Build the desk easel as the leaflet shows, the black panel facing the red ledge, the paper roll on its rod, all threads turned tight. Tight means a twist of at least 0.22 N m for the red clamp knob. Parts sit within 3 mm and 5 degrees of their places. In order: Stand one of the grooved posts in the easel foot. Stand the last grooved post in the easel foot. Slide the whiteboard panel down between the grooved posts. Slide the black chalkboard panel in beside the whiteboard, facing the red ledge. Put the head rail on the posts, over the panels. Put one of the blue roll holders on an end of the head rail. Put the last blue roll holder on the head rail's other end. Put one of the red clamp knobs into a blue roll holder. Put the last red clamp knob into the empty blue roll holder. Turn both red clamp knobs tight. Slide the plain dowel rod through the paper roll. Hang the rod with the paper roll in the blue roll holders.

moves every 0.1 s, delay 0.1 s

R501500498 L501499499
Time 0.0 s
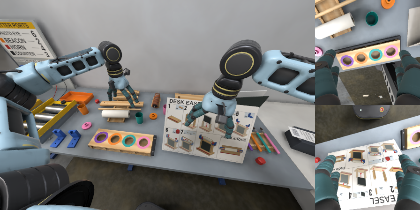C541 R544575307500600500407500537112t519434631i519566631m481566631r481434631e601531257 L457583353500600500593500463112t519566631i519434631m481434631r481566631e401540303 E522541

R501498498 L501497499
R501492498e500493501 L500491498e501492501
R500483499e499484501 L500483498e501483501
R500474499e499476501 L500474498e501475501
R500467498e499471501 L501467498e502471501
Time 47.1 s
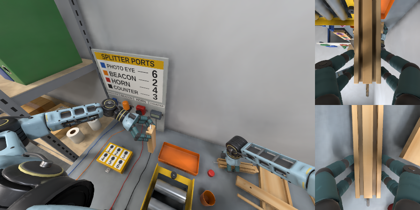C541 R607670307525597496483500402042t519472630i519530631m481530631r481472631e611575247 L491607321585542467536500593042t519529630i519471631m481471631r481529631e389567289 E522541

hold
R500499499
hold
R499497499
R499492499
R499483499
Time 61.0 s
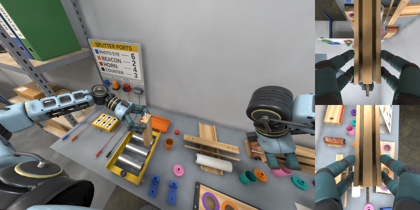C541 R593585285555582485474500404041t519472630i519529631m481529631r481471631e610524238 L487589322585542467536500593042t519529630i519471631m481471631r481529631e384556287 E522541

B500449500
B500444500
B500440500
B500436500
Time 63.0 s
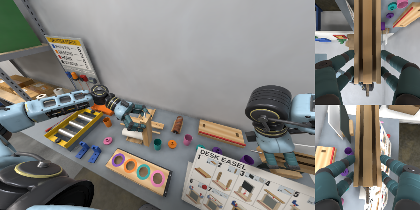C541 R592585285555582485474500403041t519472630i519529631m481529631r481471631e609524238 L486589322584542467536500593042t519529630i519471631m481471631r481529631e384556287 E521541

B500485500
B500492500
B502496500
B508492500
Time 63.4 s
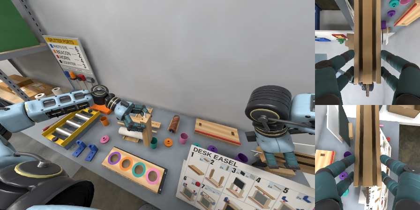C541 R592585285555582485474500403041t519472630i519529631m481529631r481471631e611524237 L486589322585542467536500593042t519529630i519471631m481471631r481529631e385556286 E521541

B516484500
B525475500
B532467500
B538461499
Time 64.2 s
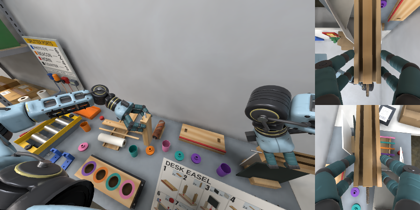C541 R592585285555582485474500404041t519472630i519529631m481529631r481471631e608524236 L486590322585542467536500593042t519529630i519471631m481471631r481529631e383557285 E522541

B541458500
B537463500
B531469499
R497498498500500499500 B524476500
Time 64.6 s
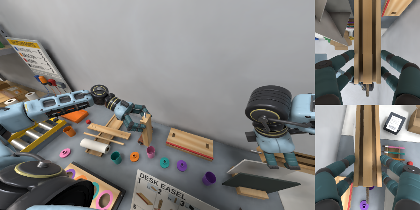C542 R592585285555582485474500403041t519472630i519529631m481529631r481471631e608524236 L486589322584542467536500593042t519529630i519471631m481471631r481529631e382556285 E521541

B516484500
B507493500
R496498498
hold
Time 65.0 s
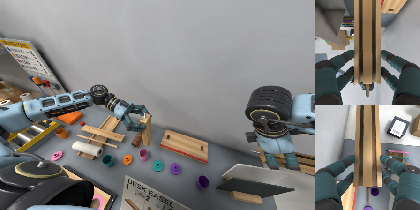C542 R592585284555582485474500403041t519472630i519529631m481529631r481471631e610523236 L486589321584542467536500593042t519529630i519471631m481471631r481529631e384555285 E521541

hold
hold
hold
hold
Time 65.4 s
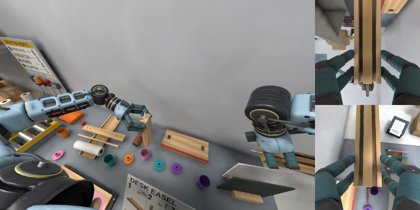C541 R592585285555582485474500404041t519472630i519529631m481529631r481471631e612524237 L487590322585542467536500593042t519529630i519471631m481471631r481529631e386556286 E522541

hold
hold
hold
hold
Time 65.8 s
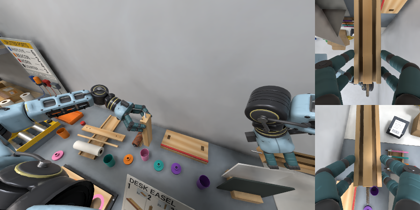C541 R592585285555582485474500403041t519472630i519529631m481529631r481471631e612524237 L486589322585542467536500593042t519529630i519471631m481471631r481529631e386556286 E522541

hold
L515503500
L531508502
L551514505
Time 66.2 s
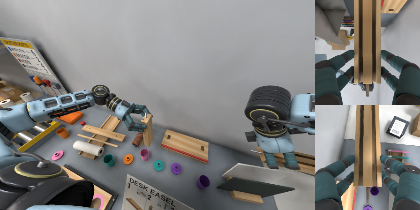C541 R592585285555582485474500403041t519472630i519529631m481529631r481471631e611524237 L488590322585542467537500593042t519529630i519471631m481471631r481529631e386557287 E522541

L566518507
L576520508
L581521508
L582522507
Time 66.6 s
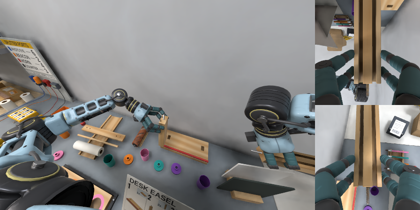C541 R592585285555582485474500403041t519472630i519529631m481529631r481471631e612524237 L505595324584542466537500593042t519529630i519471631m481471631r481529631e398577297 E522541

L582522506
L582522506
L581522507
L581522507
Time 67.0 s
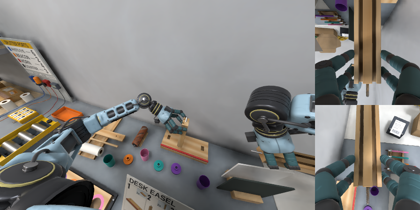C541 R592585285555582485474500403041t519472630i519529631m481529631r481471631e611524237 L534604327584541466537500593042t519529630i519471631m481471631r481529631e419589307 E522541

L580522507
L580523507
L575524506
L558527504502499500500
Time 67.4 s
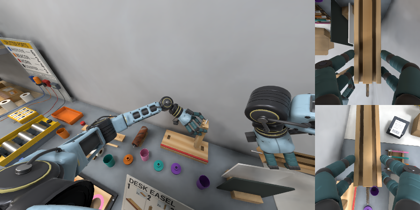C541 R592585285555582485474500403041t519472630i519529631m481529631r481471631e611524237 L560611330584541466537500593042t519529630i519471631m481471631r481529631e443592312 E522541

L538529502
L519526501
L506521500
L500513500
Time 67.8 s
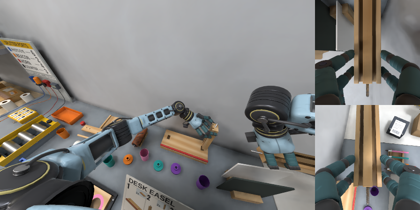C541 R592585285555582485474500403041t519472630i519529631m481529631r481471631e611524237 L573620331584542466537499593042t519529630i519471631m481471631r481529631e460593310 E522541

hold
hold
hold
hold
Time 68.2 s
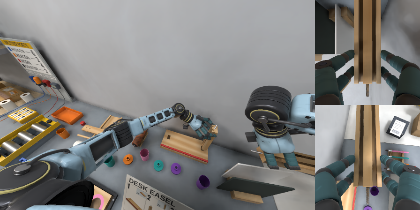C541 R592585285555582485474500403041t519472630i519529631m481529631r481471631e611524237 L573622331585542467537499593041t519529630i519471631m481471631r481529631e461593309 E522541

L499499499
hold
L498500500
L496501500
L496503500
L497504499
L498506499
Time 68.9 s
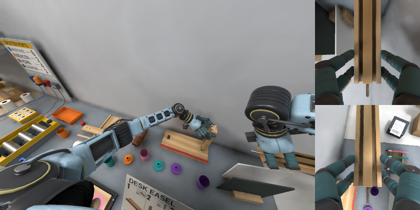C541 R592585285555582485474500403041t519472630i519529631m481529631r481471631e611524237 L572623332585542467537499593041t519529630i519471631m481471631r481529631e461594309 E522541

L498506499
L499506499
L499506499
L499507499
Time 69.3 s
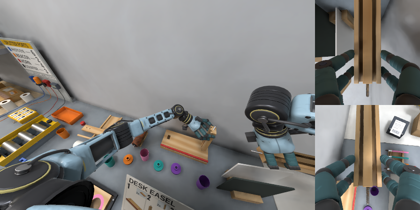C541 R592585285555582485474500403041t519472630i519529631m481529631r481471631e611524237 L572625332585542467537499593042t519529630i519471631m481471631r481529631e461594308 E522541

L498507499
L498507499
L498507499
L499507499
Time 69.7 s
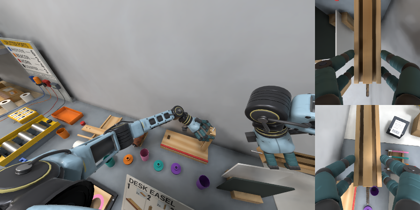C541 R592585285555582485474500403041t519472630i519529631m481529631r481471631e611524237 L572628331585542467537499593041t519529630i519471631m481471631r481529631e462595308 E522541

L499505499
L499503499
hold
L499499499
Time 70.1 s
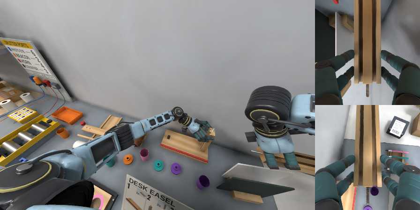C541 R592585285555582485474500403041t519472630i519529631m481529631r481471631e611524237 L572629332585542467537499593041t519529630i519471631m481471631r481529631e462596307 E522541

hold
hold
hold
hold
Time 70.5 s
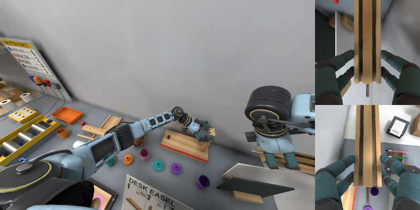C541 R592585285555582485474500403041t519472630i519529631m481529631r481471631e611524237 L572629332585542467537499593041t518529630i519471631m481471631r481529631e462595307 E522541

hold
Lt500490498i500519495m500519494r500481495
Lt500498500i500503500m500503500r500497500
Lt500502500i500498500m500498500r500502500
Lt500503500i500496500m500496500r500503500
Lt500507500i500493500m500492500r500507500
L498498499t500512500i500488500m500488500r500512500
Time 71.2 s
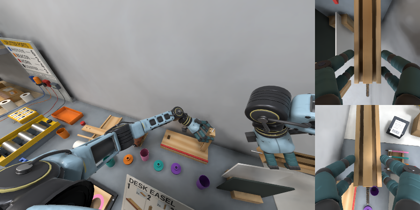C541 R592585285555582485474500403041t519472630i519529631m481529631r481471631e611524237 L572629332585542467537499593048t518532631i519468631m481468631r481532631e462595307 E522541

L495494500t500509500i500491500m500491500r500509500
L491487502
L483473505
L474462508
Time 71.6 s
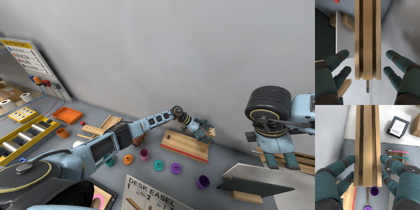C541 R592585285555582485474500403041t519472630i519529631m481529631r481471631e611524237 L571627332585542467537499593067t518542631i519458631m481459631r481542631e461595308 E522541

L460463510
L446472512500500500500
Rt500521494i501465485m501465485r501534487 L434490512
L426504511
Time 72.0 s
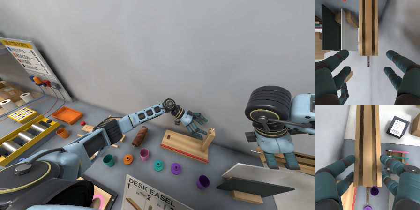C541 R592585285555582485474500403041t519472630i519529631m481529631r481471631e611524237 L561617335585542468536499593067t518542631i519458631m481458631r481542631e449593311 E522541

L421514510
L420518510
L419520510
L419520510
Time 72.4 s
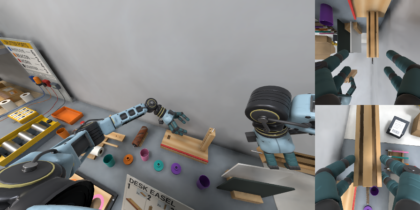C541 R592585285555582485474500404041t519472630i519529631m481529631r481471631e611524237 L534621340585542468535499593068t518542631i519458631m481458631r481542631e431594309 E522541

L419520511
L420520511
L420520511
L422520510
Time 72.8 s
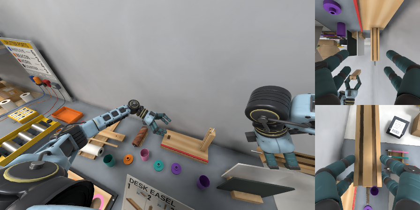C541 R592585285555582485474500403041t519472630i519529631m481529631r481471631e611524237 L509627344585542468536499593068t518542631i519458631m481458631r481542631e416592303 E522541

L431517509
L445514507
L465509503
L482505501
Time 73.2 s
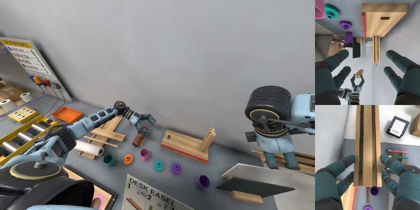C541 R592585285555582485474500403041t519472630i519529631m481529631r481471631e612524237 L490632347585542468536499593068t518542631i519458631m481458631r481542631e408590299 E522541

hold
hold
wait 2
R500497499 L500497498
R500491499e500492501 L500490498e502493501
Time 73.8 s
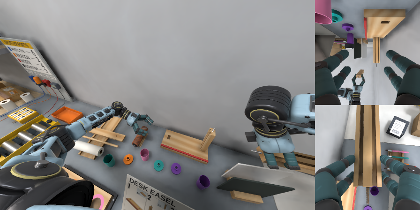C541 R592585285555582485474500403041t519472630i519529631m481529631r481471631e611524237 L485633347585542468536499593068t518542631i519458631m481458631r481542631e407590298 E522541

R500481499e500482501 L500481499e502484501
R500472498e500474500 L500472499e502475501
R500467498e499470500 L500467499e501471501
R500466498e499470500 L500465498e500470501
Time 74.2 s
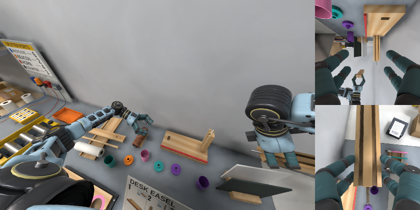C541 R592584285555582485474500403041t519472630i519529631m481529631r481471631e611524237 L485633347585542467536499593068t518542631i519458631m481458631r481542631e407590298 E522541

R500468499e499471500 L500468499e501471501
R500473499e500473501 L500473499e502473501
R500481499e500477503 L500481499e504478501
hold
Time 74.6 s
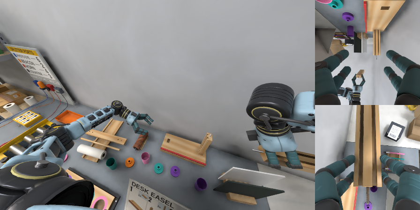C541 R592583285555582485474500403041t519472630i519529631m481529631r481471631e611523237 L485632347585542468536499593068t518542631i519458631m481458631r481542631e406589298 E522541

hold
R500498498
hold
hold
R487505501502500506500 Lt500496500i500505500m500505500r500495500
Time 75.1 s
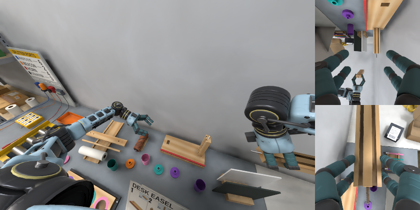C541 R592585285555582485474500403041t519472630i519529631m481529631r481471631e611524237 L485633347585542467536499593068t518542631i519458631m481458631r481542631e407590298 E522541

R473513503504501513500 Lt500487499i500519498m500519498r500481498
R456522508507501522500 Lt500495500i500507500m500507500r500493500
R445528511509501529500 Lt500500501i500499500m500499500r500501500
R438532516511501533500e505519508 Lt500504501
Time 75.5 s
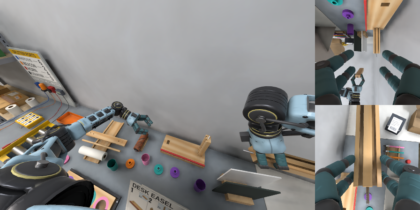C541 R587588286549586487473500404041t519472630i519529631m481529631r481471631e612525238 L485633347585542468536499593051t518534630i519467631m481468630r481533631e407590298 E522541

R436534521512502535500e505522509
R437535527512502536500e504525512
R439535533511502536500
R443534541511502535500
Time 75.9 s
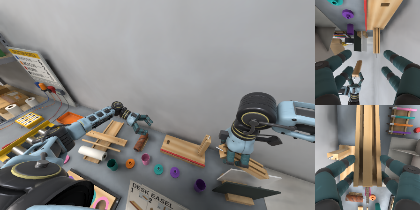C541 R565600293512599499471502404041t519472630i519529631m481529631r481471631e613532242 L485633347585542468536499593058t518537631i519463631m481463631r481537631e407590298 E522541

R447534546511502534500
R451532552512502533500
R455532556512502532500
R459531560511502531500
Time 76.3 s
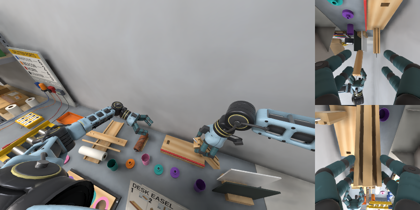C541 R546611308475596510469501405041t519472630i519529631m481529631r481471631e612543248 L485634347585542468536499593058t518537631i519463631m481463631r481537631e407590298 E522541

R462530562511502530500
R465529565511502528500
R467529567511502527500
R470529566510503526500
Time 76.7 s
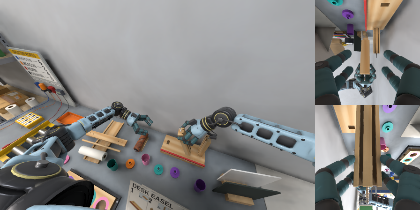C541 R533621328446582519467501405041t519472630i519529631m481529631r481471631e607559256 L485634347585542468536499593058t518537631i519463631m481463631r481537631e407590298 E522541

R473530561509503524500
R480532546507503518500
R487532529505502512500
R494528514
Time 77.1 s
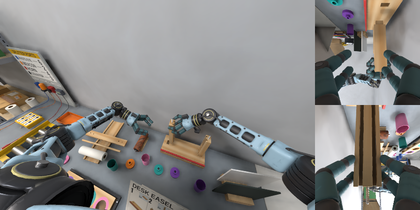C542 R523630347427563526466500406041t519472630i519529631m481529631r481471631e593577264 L485634347585542468536499593058t518537631i519463631m481463631r481537631e407590297 E522541

R498521504502502503500
R500513500
hold
hold
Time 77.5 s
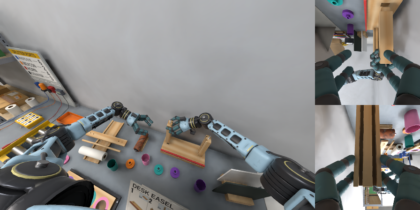C542 R522637351424558529465500406041t519472630i519529631m481529631r481471631e586584265 L485634347585542468536499593058t518537631i519463631m481463631r481537631e407590298 E522541

hold
hold
L501499498
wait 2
R501498498 L501499498
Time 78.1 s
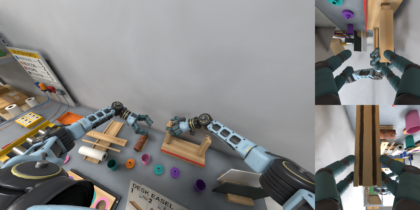C542 R522638352424558529464501407041t519472630i519529631m481529631r481471631e586584265 L485634347585542468536499593058t518537631i519463631m481463631r481537631e407590298 E522541

R502498498
hold
L501499498
hold
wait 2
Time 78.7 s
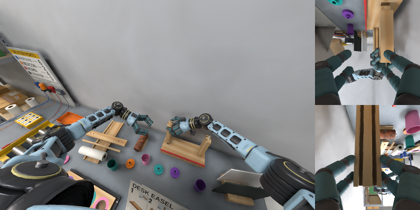C542 R522638352424558529464501407041t519472630i519529631m481529631r481471631e586584265 L486634347585542468536499593058t518537631i519463631m481463631r481537631e407590298 E522541

R501499497501500501500
R503500496
R504502495
R503504496501500501500
R501505497
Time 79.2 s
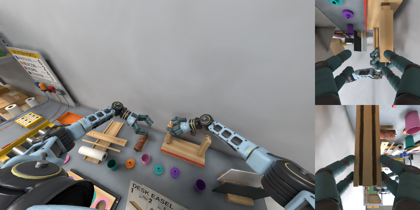C542 R523639351424557530464501407041t519472630i519529631m481529631r481471631e587584264 L486634347585542467536499593058t518537631i519463631m481463631r481537631e407590298 E522541

R500506498
R500507498
R501507498
R501507498
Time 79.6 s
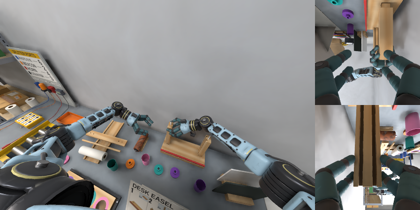C542 R523641351423557530464501407041t519472630i519529631m481529631r481471631e586586264 L486634347585542468536499593058t518537631i519463631m481463631r481537631e407590297 E522541

R501506498
R501507498
R500507498
R500507498
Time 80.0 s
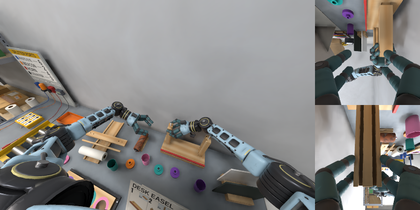C542 R523643351423557530464501407041t519472630i519529631m481529631r481471631e585587264 L485634347585542468536499593058t518537631i519463631m481463631r481537631e407590298 E522541

R500506498
R501506498
R500506498
hold
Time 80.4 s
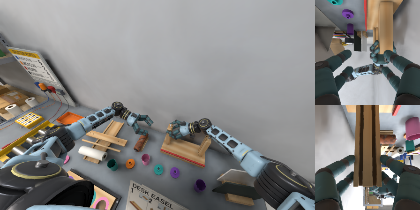C542 R523646351423557530464501407041t519472630i519529631m481529631r481471631e583588264 L486634347585542468536499593058t518537631i519463631m481463631r481537631e407590298 E522541

hold
R501499498
hold
hold
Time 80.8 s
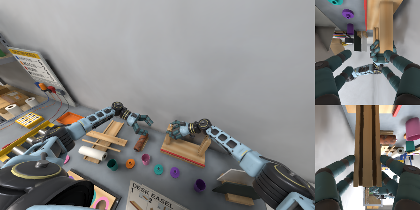C541 R523646351423557530464501407041t519472630i519529631m481529631r481471631e583589264 L486634347585542468536499593058t518537631i519463631m481463631r481537631e407590298 E522541

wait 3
Rt500515496i501474491m501474491r501525492
R500499499t500504499i500492498m500492498r500508498
Rt500499500i500501500m500501500r500499500
Rt500497500i500503500m500503500r500497500
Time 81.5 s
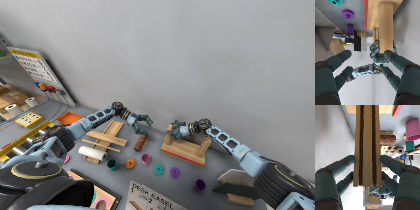C542 R523646351423557530464501407043t519471630i519530631m481529631r481471631e583588264 L486634347585542468536499593058t518537631i519463631m481463631r481537631e407590298 E522541

Rt500495500i500505500m500505500r500495500
R501498498t500487500i500512500m500513500r500488500
R503493497t500489500m500511500
R507486495t500494500i500507500m500507500r500493500
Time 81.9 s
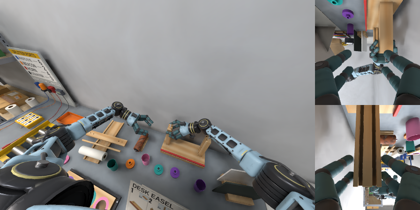C542 R523646351423557530464501407055t519464630i519535631m481535631r481465631e583588264 L486634347585542468536499593058t518537631i519463631m481463631r481537631e407590298 E522541

R515471493
R521457489t500500501
R524446480500500498500
R522440468499499497500
